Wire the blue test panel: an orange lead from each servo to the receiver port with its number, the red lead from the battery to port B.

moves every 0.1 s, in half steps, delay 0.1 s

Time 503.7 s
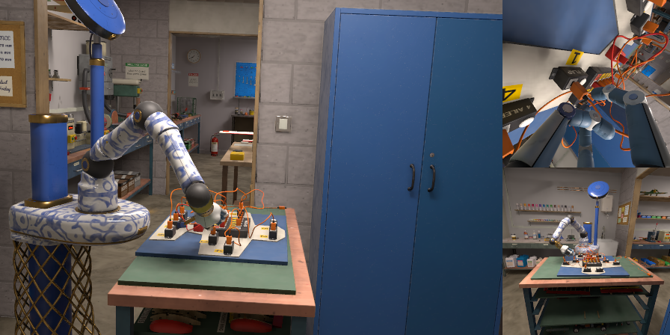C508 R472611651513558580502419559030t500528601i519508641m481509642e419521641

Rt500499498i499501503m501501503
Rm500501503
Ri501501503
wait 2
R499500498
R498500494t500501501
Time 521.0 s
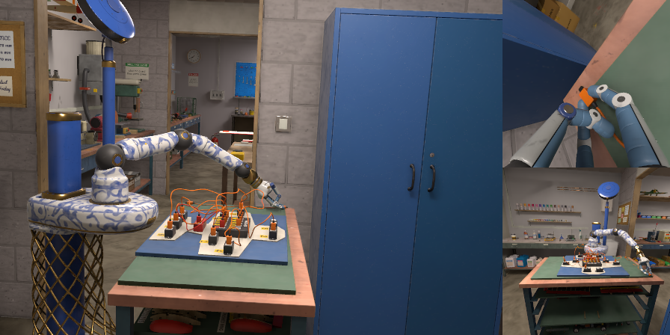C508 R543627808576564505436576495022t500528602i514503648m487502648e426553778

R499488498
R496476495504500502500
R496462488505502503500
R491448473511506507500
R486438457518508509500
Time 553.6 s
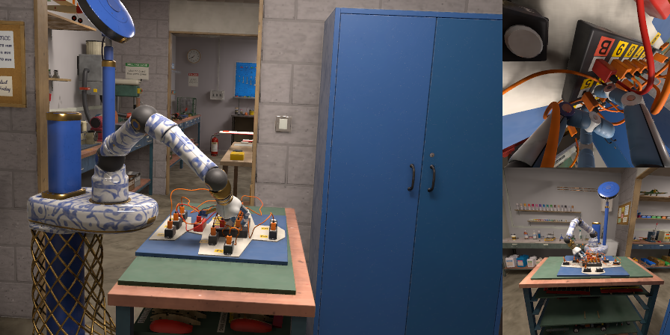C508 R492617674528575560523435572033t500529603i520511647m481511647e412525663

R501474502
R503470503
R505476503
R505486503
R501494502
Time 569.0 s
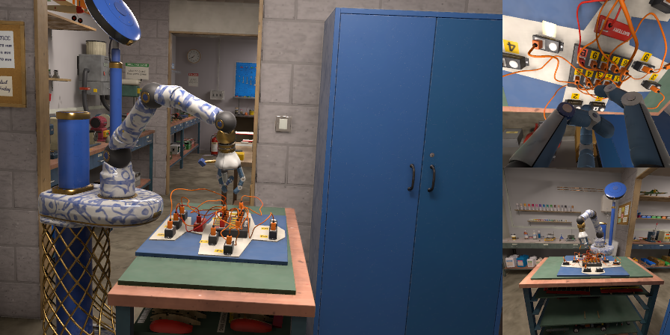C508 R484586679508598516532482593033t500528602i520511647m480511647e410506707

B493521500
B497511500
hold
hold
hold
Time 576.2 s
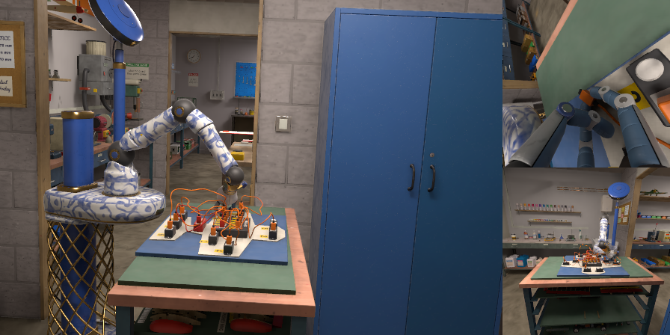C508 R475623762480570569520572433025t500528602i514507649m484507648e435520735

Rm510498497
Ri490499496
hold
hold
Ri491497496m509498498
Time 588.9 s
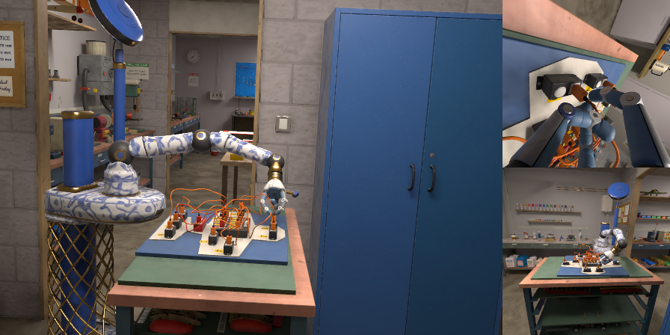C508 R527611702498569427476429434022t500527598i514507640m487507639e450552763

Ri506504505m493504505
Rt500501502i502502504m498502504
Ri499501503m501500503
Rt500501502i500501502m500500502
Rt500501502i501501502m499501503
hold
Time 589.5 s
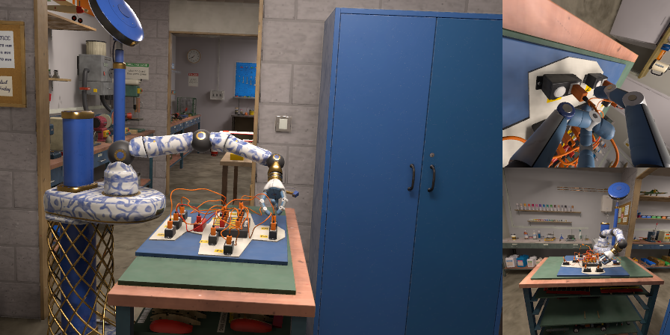C508 R527611702498569427476429434034t500528602i520511646m480511646e450552763

Ri500500501
R500498500
R500494503
R499490506
R500482510
R501470517
R499456527
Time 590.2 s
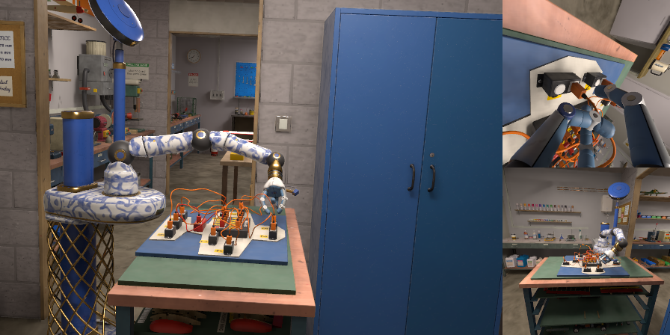C508 R528608703498569427476429434034t500529603i520512647m480511647e450550764

R495446535
R486440547504500499500
R474442560507500499500
R458446570510500500500
R445454578511500501500
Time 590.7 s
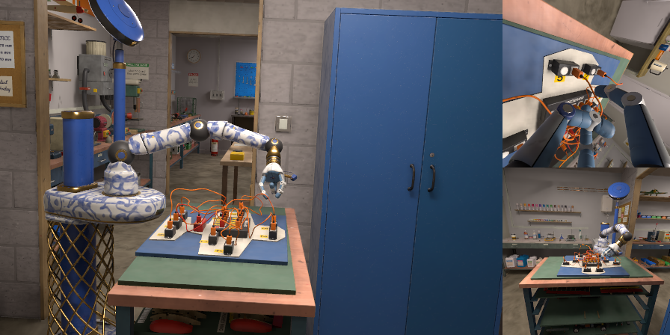C508 R524594716499571430476432431034t500529603i520512647m480511647e443535773

R431466584515502503500
R421476590518502501500
R416484594520502499500e426422542
R413488593520502502500e425430535
R413492593520502502500e426436523
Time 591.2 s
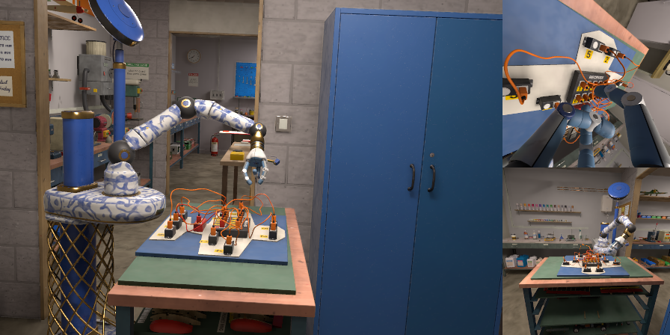C508 R505587739500581441475443422034t500529603i520512647m480511647e425513785

R415494592520502502500
R413496593521500501500
R413498593521500501500
R416498591520502502500
R423498586518502503500
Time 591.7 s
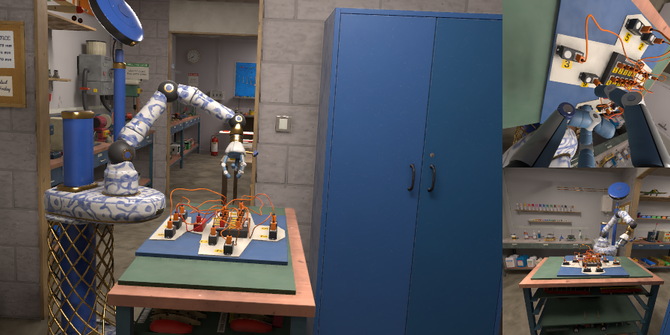C508 R482587764501590457476458412034t500529603i520512647m480511647e405499786

R434498574515502503500
R447498558513502500500
R461498541508500501500
R476498527507500502500
R489500514
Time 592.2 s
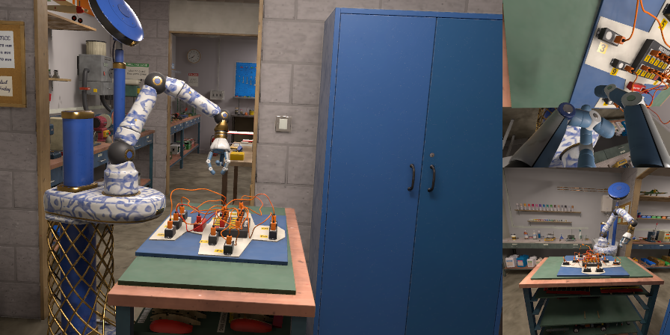C508 R468587780500594466475468409034t500529603i520512647m480511647e396494784

hold
hold
hold
hold
hold
hold
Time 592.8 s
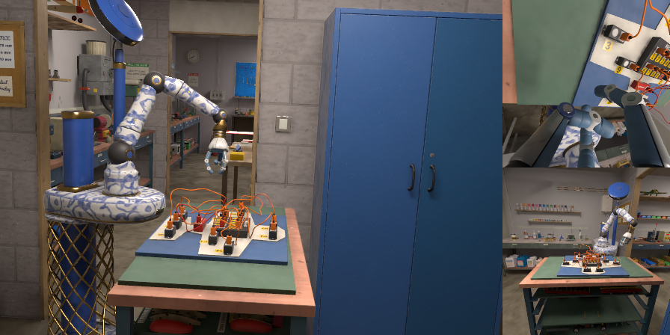C508 R467587782499595468475469408034t500529603i520512647m480511647e396494784

hold
hold
hold
hold
hold
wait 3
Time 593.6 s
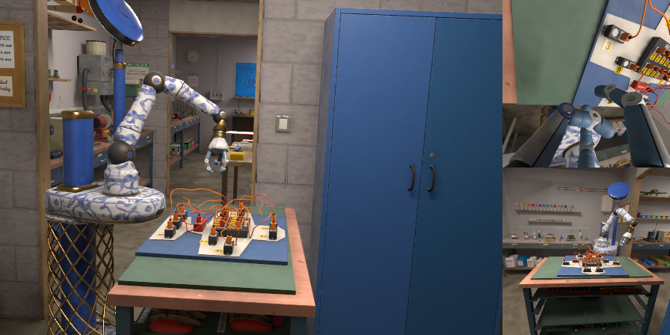C508 R467587782499595468475469408034t500529603i520512647m480511647e396494784

hold
hold
hold
hold
hold
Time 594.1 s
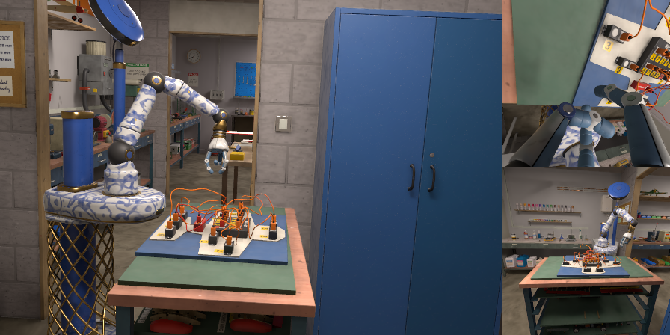C508 R467587782499595468475469408034t500529603i520512647m480511647e396494784

done
